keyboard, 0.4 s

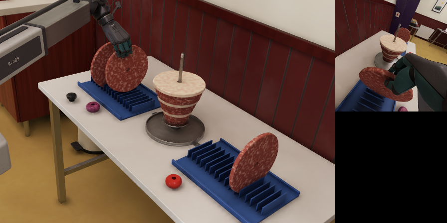R -120 639 1514, 26 94 23, 62 2 -79, 8, tips 16 34 122, 26 56 122, 4 57 123, -12 58 119, -27 57 107. Base. Camera 886, 4 52 86, 100 -7 0

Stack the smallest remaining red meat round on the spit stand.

> d29 r36 s46 i18 e4 j4 x8 index 0 -1 0 little 1 3 1
